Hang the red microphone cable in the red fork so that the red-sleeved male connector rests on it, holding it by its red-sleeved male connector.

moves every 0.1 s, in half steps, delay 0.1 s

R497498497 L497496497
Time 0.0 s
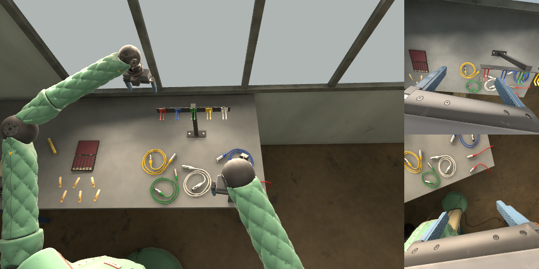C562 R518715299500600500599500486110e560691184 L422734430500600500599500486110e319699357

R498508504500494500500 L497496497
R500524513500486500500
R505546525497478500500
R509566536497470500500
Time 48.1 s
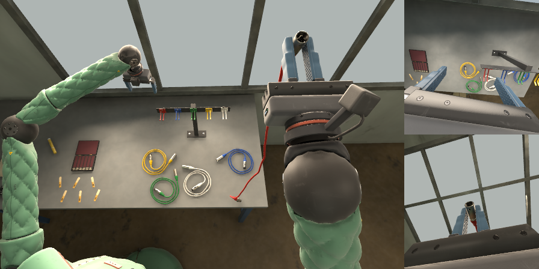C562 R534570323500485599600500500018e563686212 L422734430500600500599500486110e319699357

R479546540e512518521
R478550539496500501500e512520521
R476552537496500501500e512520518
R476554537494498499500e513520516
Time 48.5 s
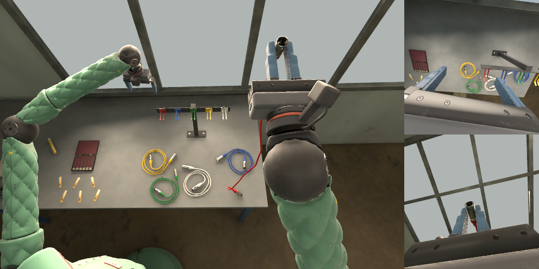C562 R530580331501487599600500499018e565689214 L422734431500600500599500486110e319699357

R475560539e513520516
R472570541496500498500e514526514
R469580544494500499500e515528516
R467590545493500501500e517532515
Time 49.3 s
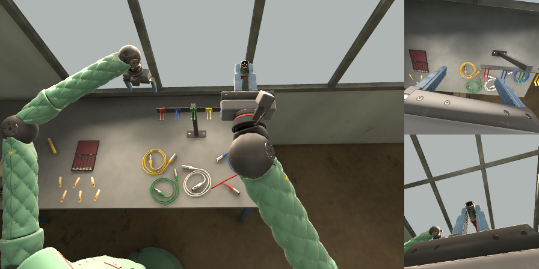C562 R520613349501495600600500499018e570700216 L422734431500600500599500486110e319699357

R464604532493498501500e514534514
R466602531493500501500e511530514
R464604532493500501500e510526515
R464604532493500501500e510524518
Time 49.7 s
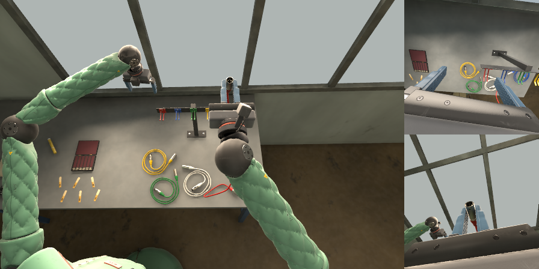C562 R513635356501499600600501499018e573707218 L422734430500600500599500486110e319699357

R461602532494500499500e508520519
R460602530494500499500e505516522
R454600529494498499500e505514525
R452600529493498501500e501506527
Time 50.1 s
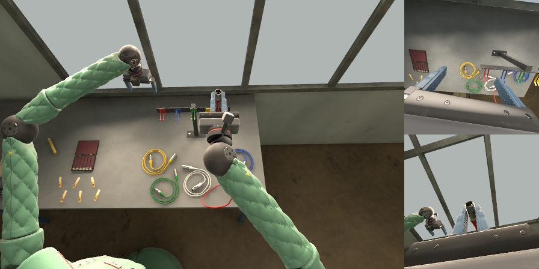C562 R506657364501504600600501499018e575711220 L422734430500600500599500486110e319699357

R447598530493500501500e498498533
R444596530493500501500e495492538
R440592528494500499500e493488545
R437592528494500499500e491484549
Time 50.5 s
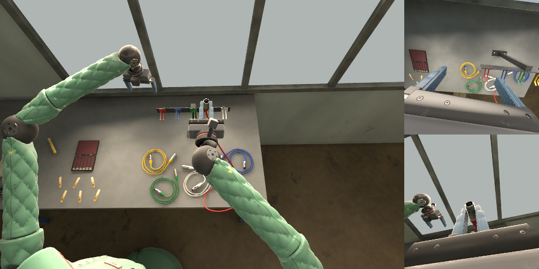C562 R496678370501508600600502499018e575711225 L422734430500600500599500486110e319699357

R433590526493500501500e486478555
R431586526493498501500e482476561
R429584527493498501500e479474569
R426586527494500499500e475472577
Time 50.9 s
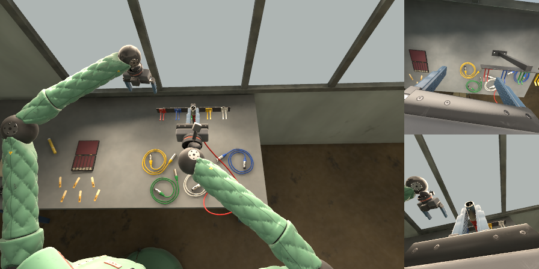C562 R484697376501513599600502499018e572707234 L422734430500600500599500486110e319699357

R426586527494500499500e470472584
R426586527494500499500e468476588
R426586527493500501500e465480593
R428584525493500501500e462484596
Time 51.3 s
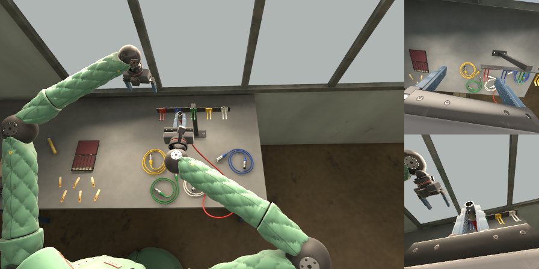C562 R469716383500517598600502499018e567701249 L422734431500600500599500486110e319698357

R427582528493500501500e458488601
R426582529494500499500
R426580532494498499500
R427574534494498499500
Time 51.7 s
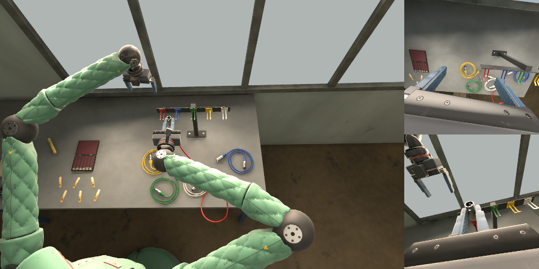C562 R455733389501522597600502499018e558697268 L422734430500600500599500486110e319698357

R433564531494500499500
R445548527496500501500
R460532520
R478514508
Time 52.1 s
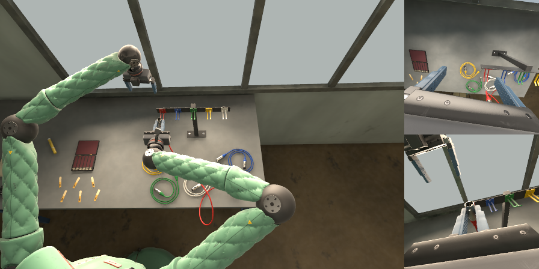C562 R442747396500526597600502499018e548695286 L422734431500600500599500486110e319698357

hold
hold
hold
hold
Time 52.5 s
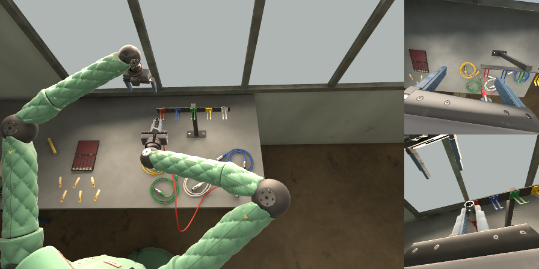C562 R439750397500526596600502499018e546696289 L422734430500600500599500486110e319698357

hold
R498498501
hold
R500496500
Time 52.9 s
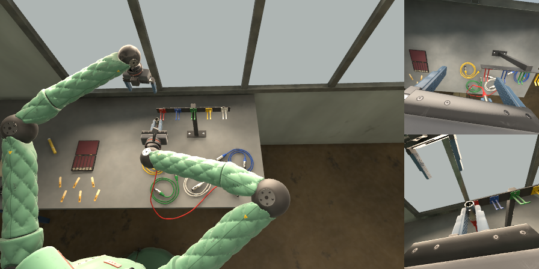C562 R439750397500526596600502499018e546696289 L422734431500600500599500486110e319698357

hold
hold
hold
R498502517
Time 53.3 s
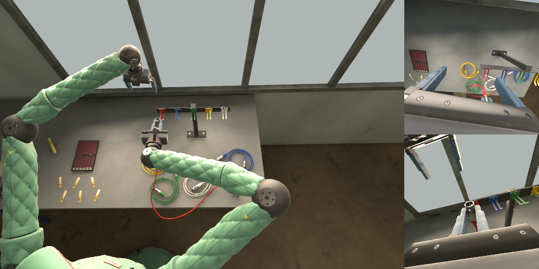C562 R440750398500526596600502499018e546696289 L422734430500600500599500486110e319698357

R498506535
R498508545
R499504540
R498500535
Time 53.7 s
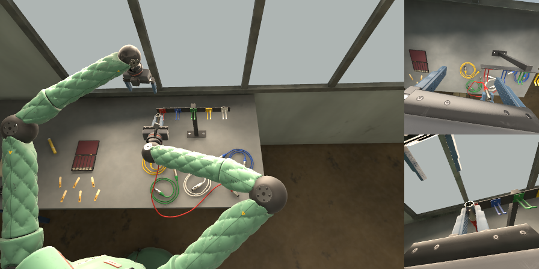C562 R440751405500526596600502499018e544696292 L422734431500600500599500486110e319698357

R498496533
R498494533e487514526
R498496533e487514526
R497498534e486514527
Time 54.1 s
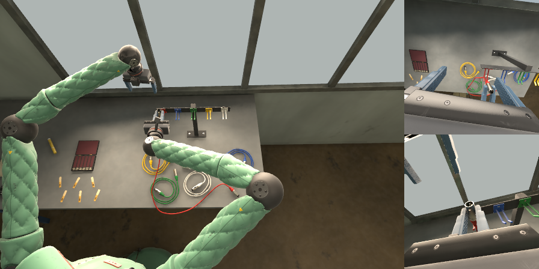C562 R440751412500526596600502499018e542697295 L422734430500600500599500486110e319698357

R497502534e484514528
R497510528e486518530
R498516520e489520527
R499518511e492524525
